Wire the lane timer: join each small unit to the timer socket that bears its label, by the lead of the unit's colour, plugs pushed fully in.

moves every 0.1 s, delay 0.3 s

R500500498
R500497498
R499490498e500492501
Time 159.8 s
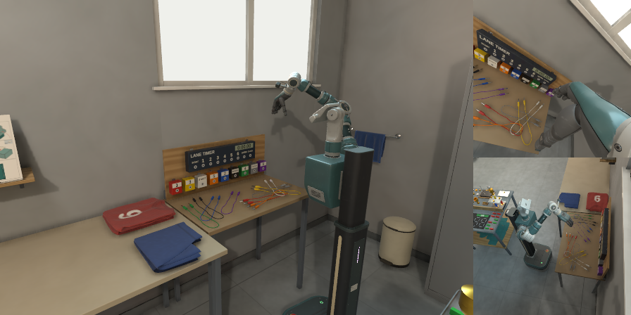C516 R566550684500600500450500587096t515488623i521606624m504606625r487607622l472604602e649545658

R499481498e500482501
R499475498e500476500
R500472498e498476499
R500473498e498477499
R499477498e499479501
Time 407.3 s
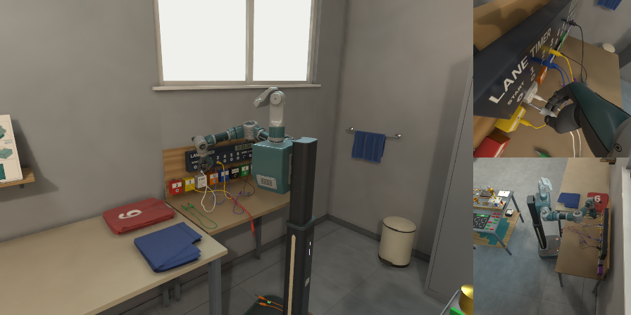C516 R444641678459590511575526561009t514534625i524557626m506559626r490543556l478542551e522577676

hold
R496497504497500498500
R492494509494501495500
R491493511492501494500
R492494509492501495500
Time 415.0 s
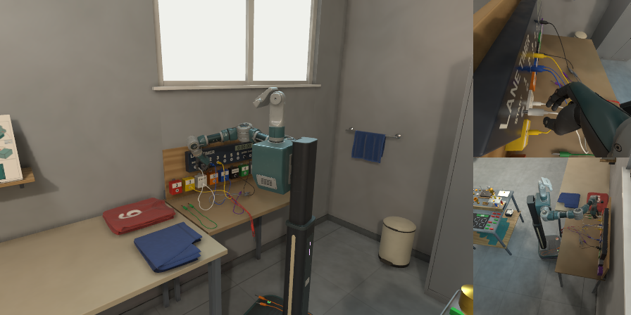C516 R441639680464588532591525533020t515529625i524564626m507564625r490540566l479539559e513578670

R500500499t500507499i500494499m500494499
Rt500506499i500494499m500494499
R500499499t500501499i500494500m500495500
R500499500i499498500m500495500
Ri499501500m500494500
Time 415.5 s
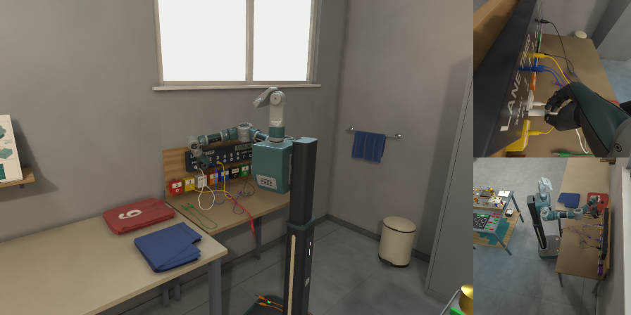C516 R441639681464588531591526533003t515537625i524555625m507557625r490540566l479539559e513578670

R498500501m500494499
R496500503m500493499
R495499504t502508498i499496499m499495497r500500499
R494498506t503520493i498489496m498491494r500500497l500500498
R492499508t506531486i496482493m498486491
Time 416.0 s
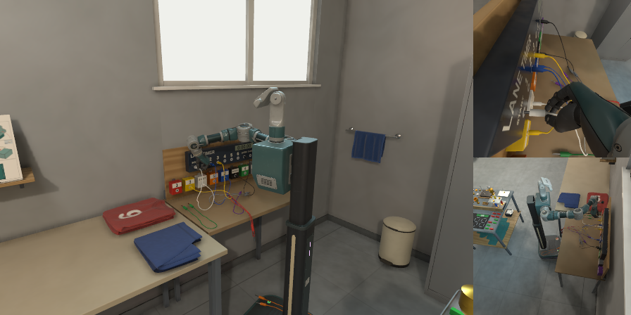C516 R440639682464588531591525533003t514536624i524555626m507552626r490540566l479539559e513578669

R491499509t507532484i496480491m498484490r500500497l501500497
R491499509r500500497
R493499507r500500497l501501498
Rr500500497l500500498
Rt507528486r500500497l500500498
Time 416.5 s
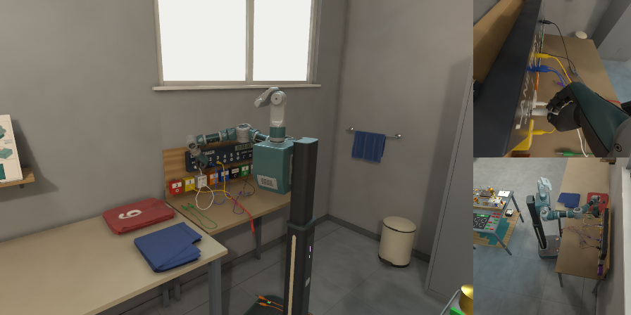C516 R438639684464588531591525533000t512542623i520557626m506550625r490540563l479539556e511579667

hold
Rr500501497l500501498
Rt507527486m498485491r500500498l500500498
R499499501t506518492i501485494m499493495r499500500l501500500
R501499498t504499499i503500498m500507499r500498503l500500503
R501499498t503485502i503511500m500516501r500500507l500499504
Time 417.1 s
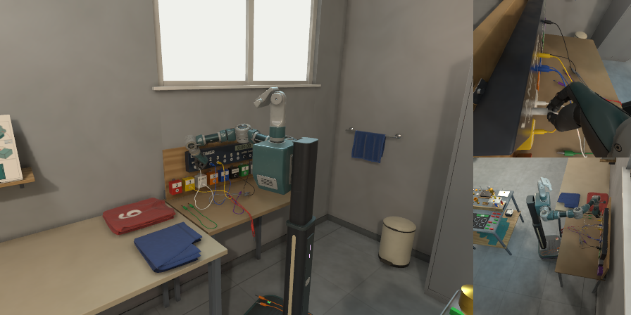C516 R437639684465588531591525533000t512542622i520557626m506550625r490541558l479540553e510579667

R501498498t502483502i502512500m500517501
R502496498t502482502i502511499m500515500l500500502
R503495497t501492501i501504500m500505500r500500502l500500502
R503493496t500499500r500500502
R504490494i500499500l501500502
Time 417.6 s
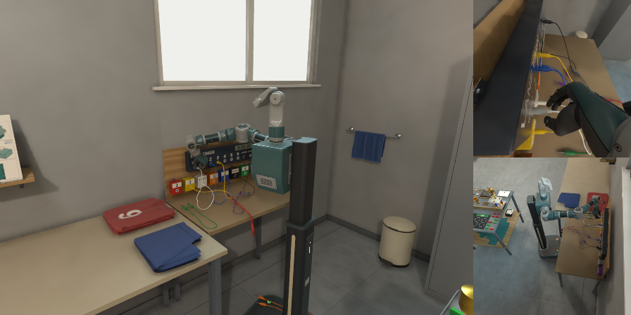C516 R438639684464588531591525533027t515526624i524568626m506568625r490540564l478539557e511579668

R506486493m500499500
R508484492
R512485487499499499500l500500501e507487503
R517488481498497497500e509483503
R525492472498496496500e511473501
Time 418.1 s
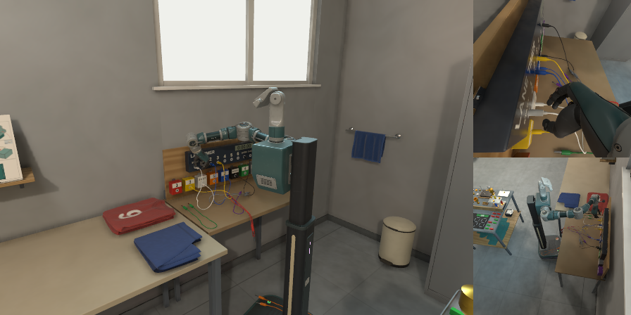C516 R440633682464588531591526533029t515525624i524569625m506569625r490540566l479539559e513575669

R533495465498495496500e514467500
R539501463498495495500e514470500
R540507464498495495500e513483503
R540512466498495495500
R539516467498495495500
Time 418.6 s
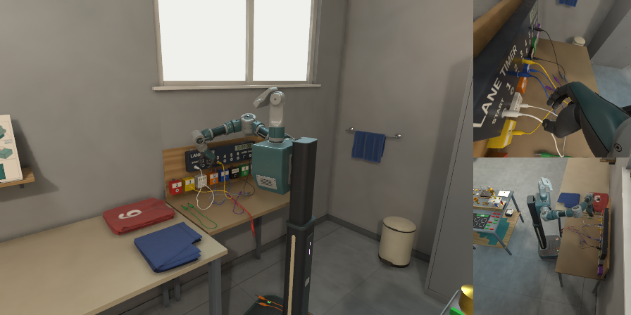C516 R454630668467591526589521539029t515525624i524569625m506569625r490540566l479539560e520561670

R539518468499495495500
R539521468499495495500
R539522470499495495500
R538524471498496495500
R538525472498496495500
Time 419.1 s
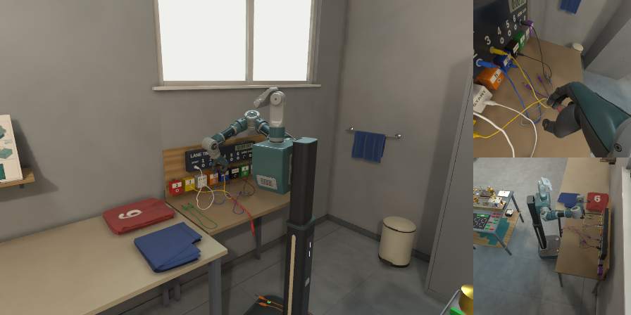C516 R475639651472594521587515547029t515525624i524569625m506569625r490540566l479539560e524561673

R537526473498495495500e491511497
R537527473499495495500
R537528473499495495500
R537529474499495495500
R536530476499495495500
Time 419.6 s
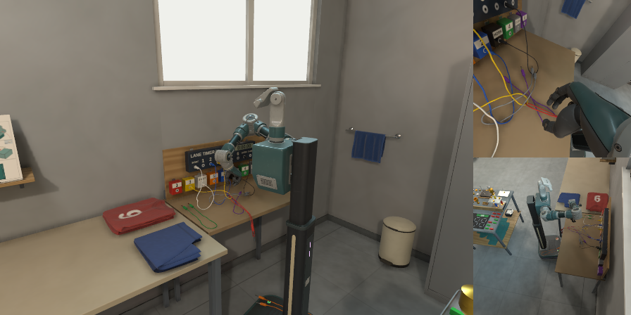C516 R495652638479596517584509554029t515525624i524569625m506569625r490540566l479539560e521566673

R535532476499496495500e483537493
R533532477499496495500
R527528481499496495500
R520522485499497496500e491530494
R511512491e498521498
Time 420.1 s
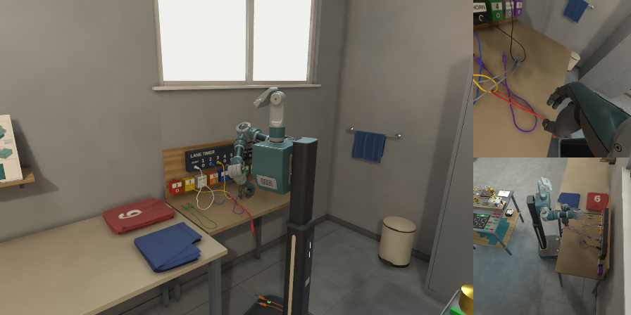C516 R514669625486598514579503561029t515525624i524569625m506569625r490540566l479539560e511582669

Re501509500
hold
hold
hold
hold
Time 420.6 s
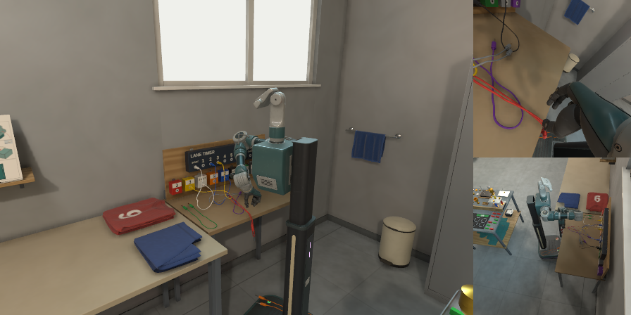C516 R520674622489599513578501563029t515525624i524569625m506569625r490540566l479539560e509591667

hold
R500501500
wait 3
R497500500501501500500t500501500
R493501501501502500500t500506499i499498500m500497499r500500499l500500499
R492504501500503500500t500502500i500498500m500498500l501500500
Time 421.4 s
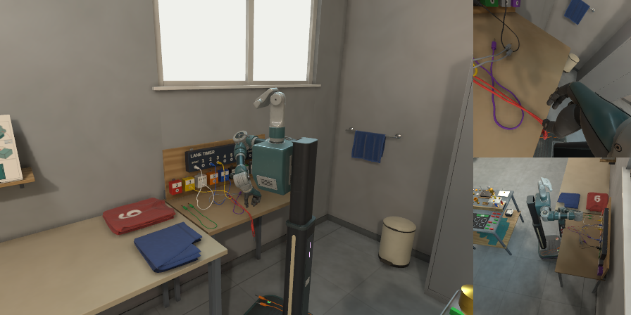C516 R520675622489599513578501563029t515525624i524569625m506569625r490540566l479539560e509591667

R493507501500504500500t500504500i500498500m500498500
R495509501500504500500t501510498i499495499m500495499r500500498l500500498
R496509501501503500500t500501500i500499500m500499500r500500501l499500500
R497513501t500507498i499496499m500496499r500500499l500500499e505516505
R498517501t499494501i501501501m500502501r500500501l500500501e509526507
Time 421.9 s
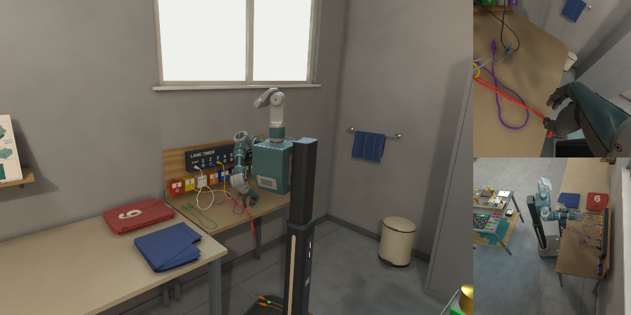C516 R516677623490599514581500558020t516531624i524566625m506566625r490540565l479539559e510592668

R499517501m500501501
R499513501
R499507499
hold
hold
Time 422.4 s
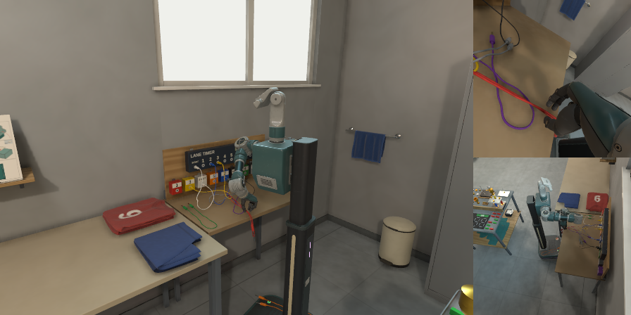C516 R515685625490598515582500557021t515529624i524565626m506565625r490540566l478539559e512601669

hold
Rt500505501i500494500m500494500
hold
R500500499t500505500i499493500m500494500
Rt500507500i499493500m500494500
Rt500506500i500494500m500494500
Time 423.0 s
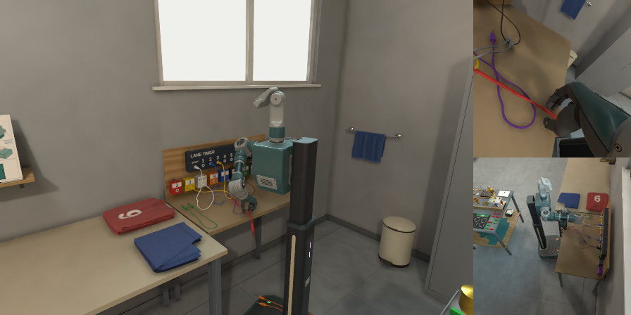C516 R515686624490598515582500557015t515531625i524561626m507561626r490540566l478539559e512601669

Rt500506500i500493500m500494500
Rt500507499i500493499m500494499
Rt500509499i500492498m500493499
Rt500506499m500492499
Rt500508498i499496499m499496498
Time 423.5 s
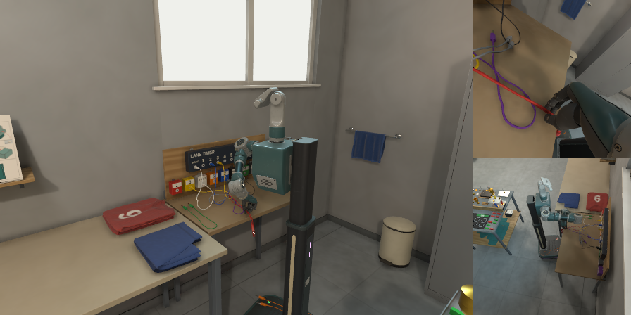C516 R515686625490598515582500557003t515536626i524553626m507555627r490540566l478539559e512601669

Rt501517494i497493497m498493495r500500498l501500499
Rt502525491i496489496m498490494r500500497l501500497
Rt502527489i496488495m499488493
Rm499488494r500500497
Ri496490496r500500497l501501498
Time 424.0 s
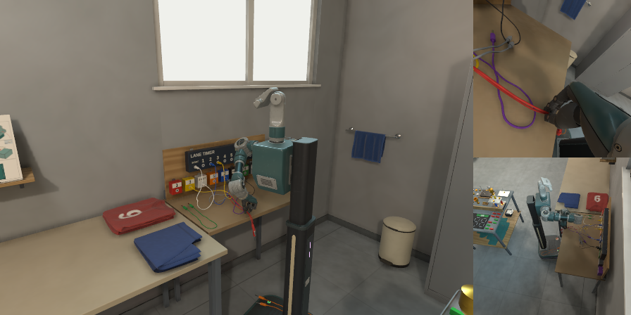C516 R515686625490598515582500557000t515537626i524549625m506552626r490540564l479539558e512601669

Rt502526490l501501498
Rr500500497l500500498
Rl500500498
Rr500501497l500500498
Rl500501498
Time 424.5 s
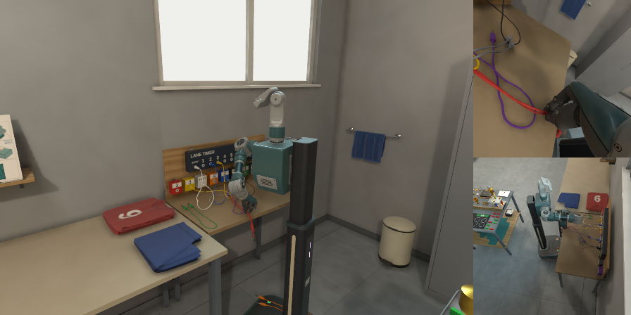C516 R515686625490598515582500557000t514538625i525548625m505552626r491540560l479540554e512601669

hold
Rr499501499l500501499
Rr499501499l500501499
hold
Rr500501499l500501499
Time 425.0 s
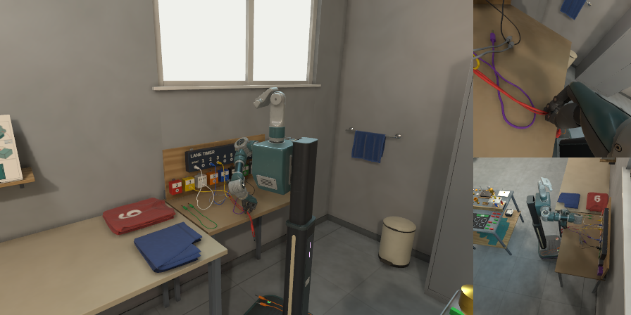C516 R515686624490598515582500557000t514538625i525548625m505552626r490541557l479541552e512601669

hold
Rr500502499
hold
hold
hold
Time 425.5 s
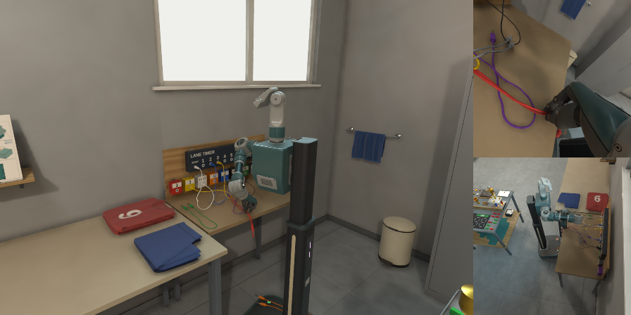C516 R515686624490598515582500557000t514538625i525548625m505552626r490542556l478542551e512601669

hold
R500495499
R501489498500499500500
R501482497500498500500
R501477497500497500500
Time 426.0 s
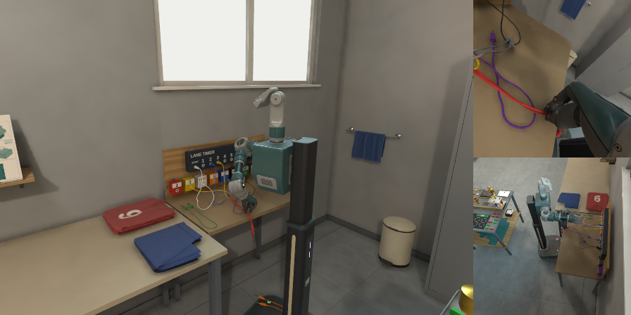C516 R515685625490598515582500557000t514538625i525548625m505552626r490543556l478542551e512601669

R500475497500496500500
R500475497500497500500
R499475498500500500500
R498475498500504500500
R497475498500510500500e505479504
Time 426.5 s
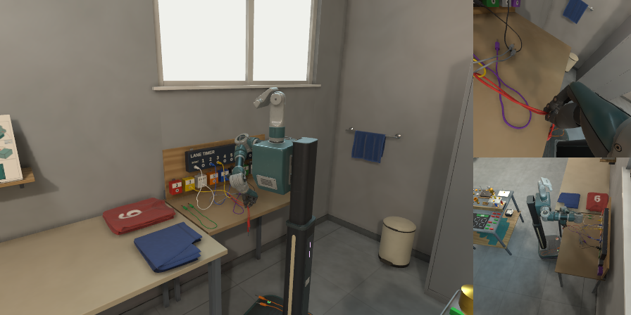C516 R515674624489598514579500561000t514539625i525548625m505552626r490543556l478542551e512593669

R496475499501516500500e504471502
R494476499501519500500e506472503
R492476499500520500500e510479506
R491477500499520500500
R489478501500519500500
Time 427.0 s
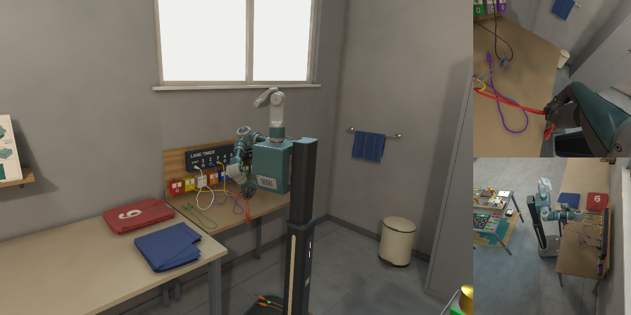C516 R513661624492598516590500544000t514539625i525548625m505552626r490543556l478542551e514581671

R488479502500519500500
R486479501500519500500
R484481502500520500500
R483483502501520500500
R481485503501519500500
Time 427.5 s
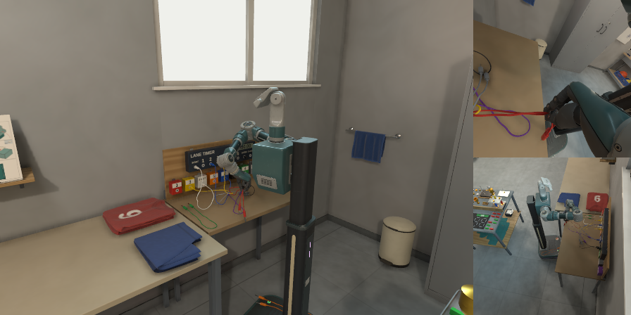C516 R508649625498599517599500510000t514539625i525548625m505552626r490543556l478542551e520575675

R479487504500519500500
R477490504500519500500
R477493504500519500500
R476496503500519500500
R476499503500520500500
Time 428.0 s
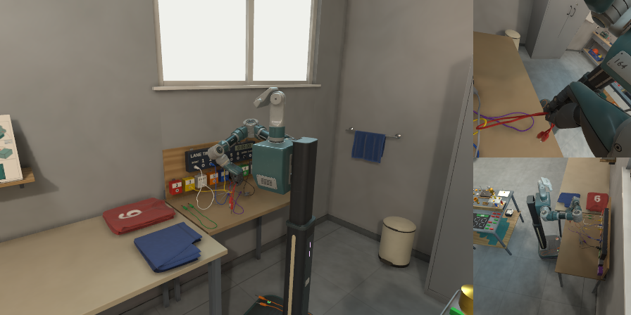C516 R497642627504598517597500475000t514539625i525548625m505552626r490543556l478542551e523573676

R476503503501520500500
R478508503501519500500
R482514502500515501500
R487519501500512501500
R494522499
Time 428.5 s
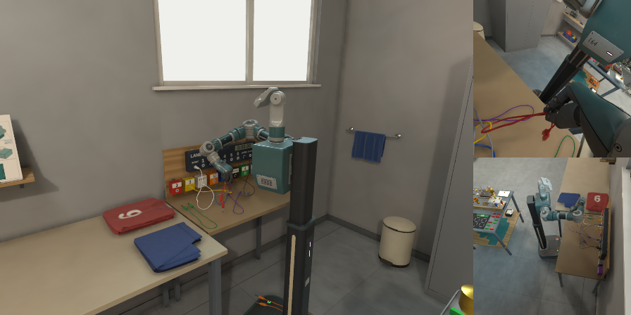C516 R485643629511598515582500443000t514539625i525548625m505552626r490543556l478542551e521575676

R500523497500503500500
R506523496500502500500
R509522497
R511521496500501501500
R512521495500501501500
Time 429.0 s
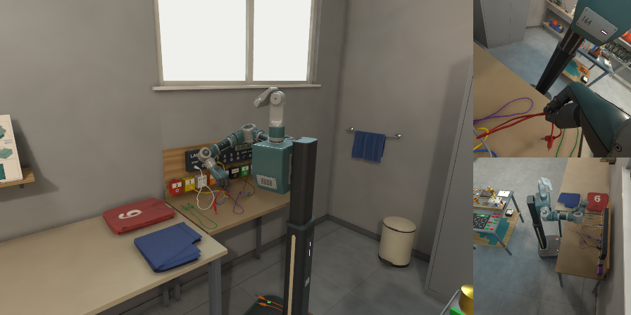C516 R483654629512598513574500433000t514539625i525548625m505552626r490543556l478542551e520582676

R514520494500502500500
R515519494501502500500
R515519494
R516518494500501500500
R516518494500502500500
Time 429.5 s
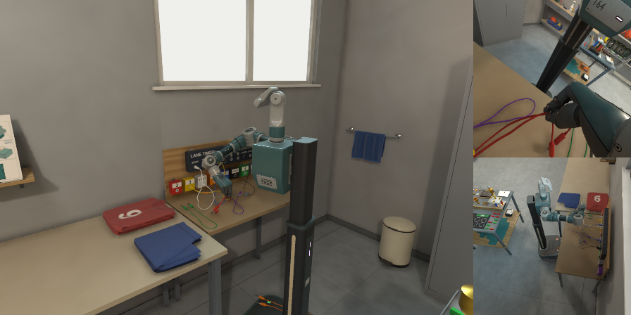C516 R489665627512598513573500431000t514539625i525548625m505552626r490543556l478542551e523587678

R517517494500502500500
R517517494
R516517494500501500500
R513514494500501500500
R509509495500501500500
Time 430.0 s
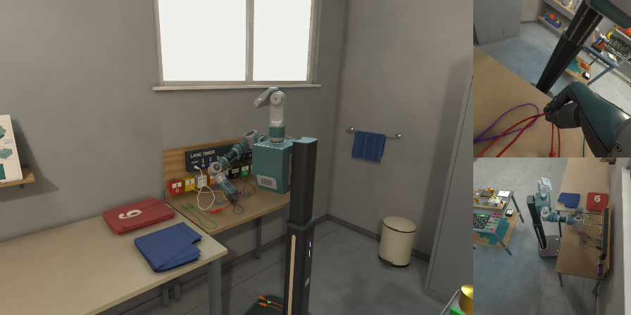C516 R498674625512598513571500430000t514539625i525548625m505551626r490543556l478542551e526592680

R506505497500501500500
hold
hold
hold
Rt504524490i496491496
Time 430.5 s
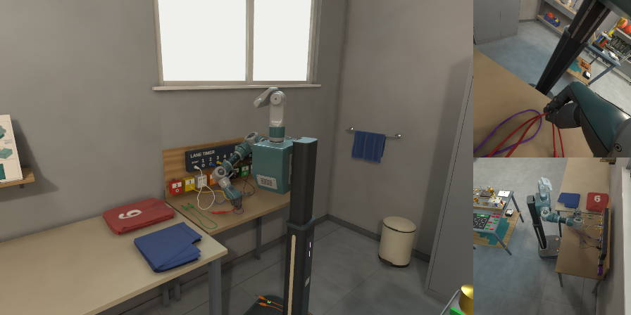C516 R502679624512598512570500428000t514539625i525548625m505551626r490543556l478542551e527595681

Rt503516494i498498499m501496496r500499502l500499501
R500499499t502499498i499510501m502508499r500499504l501498505
Rt501488499i501517501m501516499r500496507l501498507
Rt501484499i500518499m501516500r500498508l501498506
Rt501485500i499518498m500514500l500499504
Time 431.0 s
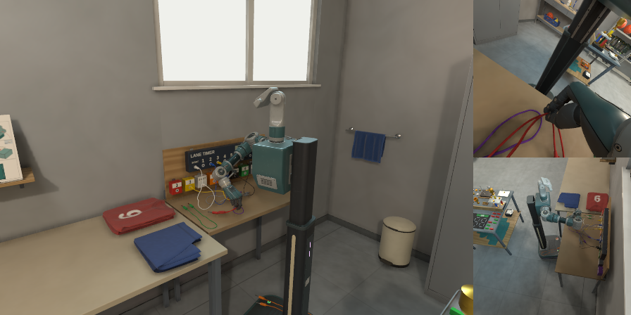C516 R502679624512598512570500428000t514540625i524549625m506553625r490542558l478541552e527595681

Rt500494500
Ri499503500m500501500l500500501
Ri500498501m500498500r500500501
R500499499t500501500
R500498499m500498501
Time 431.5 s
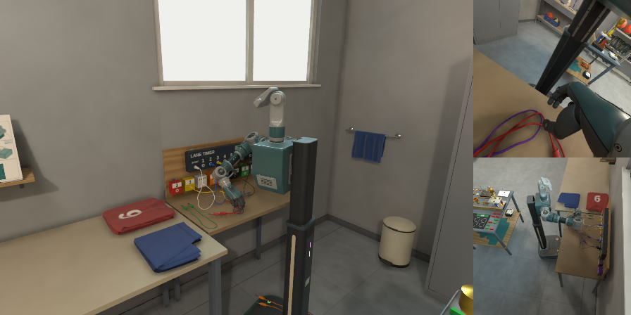C516 R502679624512598512570500428032t515524624i523571624m506571625r490540565l478539559e527595681

R499494498
R498490498500499500500m500499500
R497487498500495500500
R497486499500490500500
R497485499500484501500
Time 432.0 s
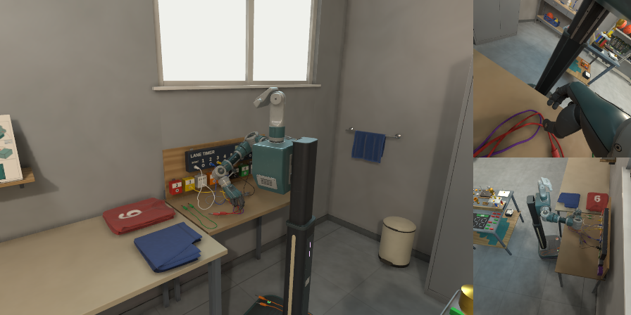C516 R501677624512598512570500429028t515525624i523569625m506568626r490540566l478539559e527593681

R497486498499481501500
R497486498499480500500
R497486498500480500500
R497486498500481500500
R496486498499481500500
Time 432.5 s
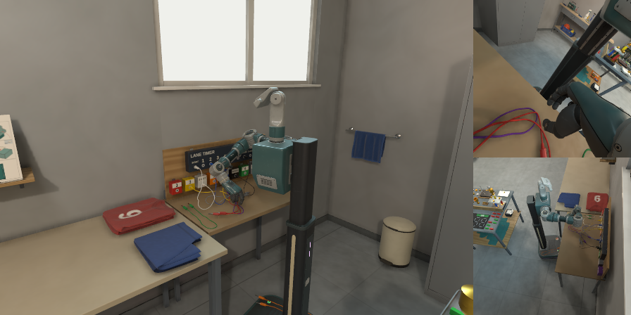C516 R500669623508599514587500450028t515525624i523569625m506568625r490540566l478539559e522589678

R495486499499480500500
R495487499499480501500
R493488498500480501500
R492489498500480500500
R490492498499480500500
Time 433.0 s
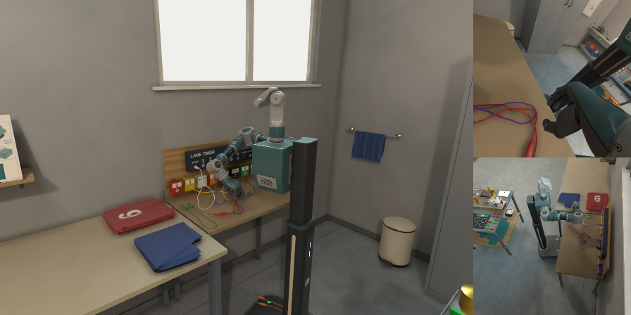C516 R497662623502599514599500484028t515525624i523569625m506568625r490540566l478539559e517584674

R488495498499481500500
R488499498499481500500
R488503498500480500500
R489507498500480500500
R490509498500480500500
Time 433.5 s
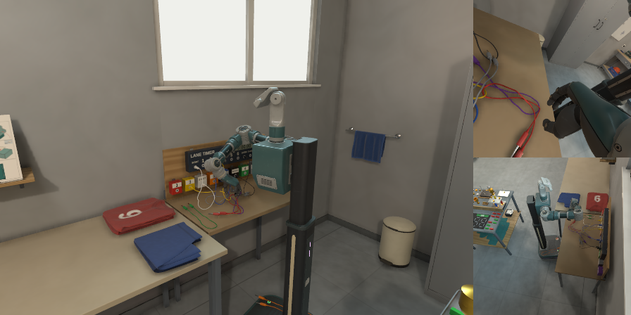C516 R491659623497599512598501519028t515525624i523569625m506568625r490540566l478539559e511582668

R491510499499480499500
R491511499499481500500
R491511498499481500500
R492511498500480500500
R493512498500480500500
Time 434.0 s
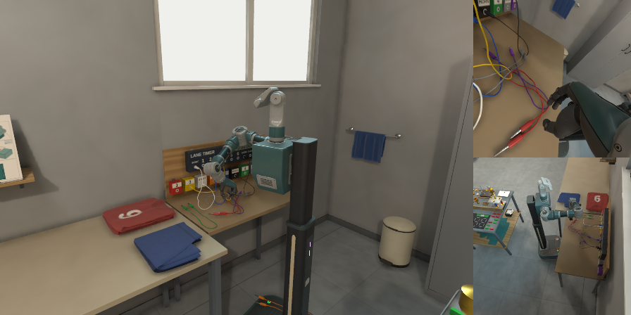C516 R486663623494599510585500553028t515525624i523569625m506568625r490540566l478539559e506583663

R493512499499480500500
R493512499499480499500
R493511499500480499500
R493512498500481500500
R493512498500481500500
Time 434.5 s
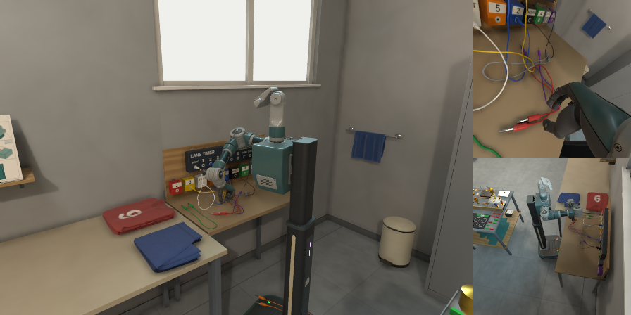C516 R482670622492600506561500580028t515525624i523569625m506568625r490540566l478539559e504585660

R494511499500483500500
R495509499500486500500
R497505499500492500500
R499502499
hold
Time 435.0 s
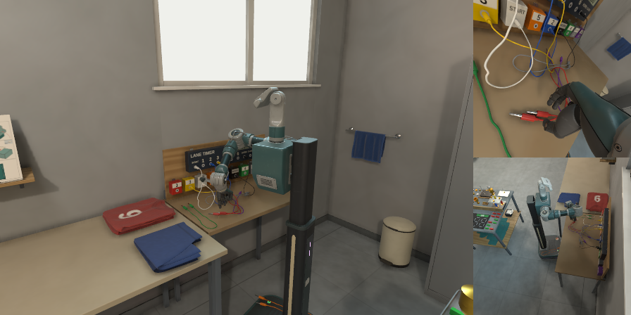C516 R478676622491600503533500594028t515525624i523569625m506568625r490540566l478539559e502586658

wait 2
R493502499500497500500t500504500i500496500m500496500
R486506500500493501500t500510500i500490500
R484510500500491502500m500496500e498509497
R486512500501491502500t500503500i500496500m500495500e500515502
R491513499501491502500t500502500i500498500
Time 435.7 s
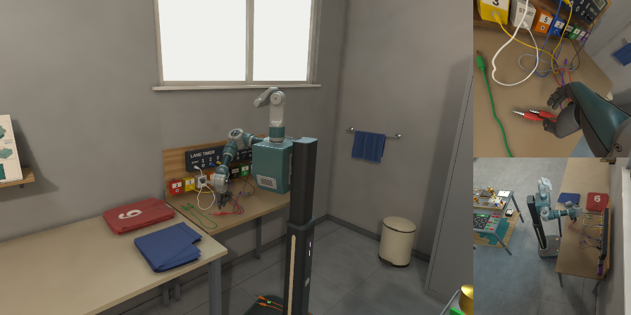C516 R476677622491600502528500596025t515527624i523567625m506566625r490540566l478539559e501586657

R496513499500491502500t500499500i500501500m500498500e503517503
R499512499500494501500t501504499i500498499m500499499r500500499e505518506
R500510500t500501500i500499500m500498500r499500500e504517504
R500507500t500504499i500498500m500498500r500500499
R500503499t501510497i499495499m500495498r500500497l501500498
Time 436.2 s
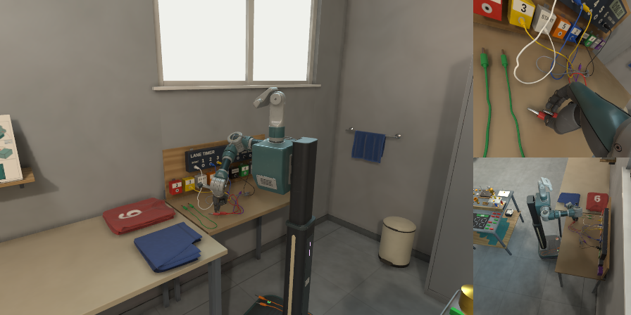C516 R470683622488599501512500599012t515533624i523560625m506561625r490540566l478539559e502594658

R497503499t502518494i499491497m500493497
R492502499t502516494r500500497l501501497
R484502500t501508497i500498499m500497499r500500497
R479502499t501502499i500501500m500498499l500500498
R479503499t501498501i500503501m500499500r500500497l500500498
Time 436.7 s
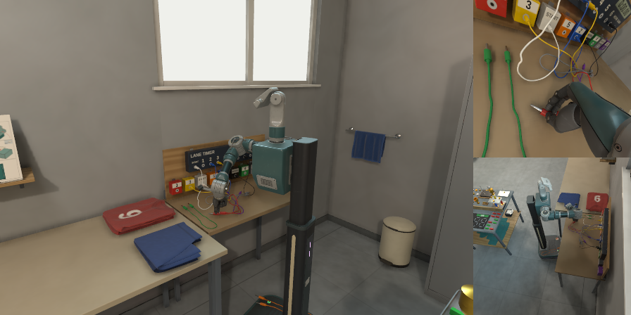C516 R469685622488599501511500599000t515541622i523554624m506557624r490540563l479539557e502596658

R483503499r500501498
R490500499l500501499
R496498499i500500501
R499493498t502500500r500501500
R500489498t501501500i500499500m499498500
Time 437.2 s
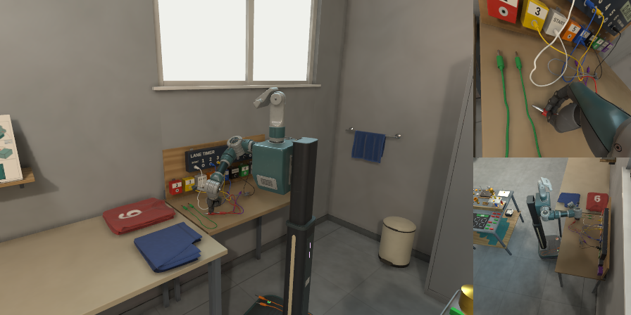C516 R461685623488599501511500599000t514541622i523555624m507558624r490541560l479540554e500596655

R501490499t500494502i501503501m500502502r500499504l500499503
Rm500502501r500499504
hold
Rm500501500r500500502l500500502
Rt500497500i500503500m500503500r500500502
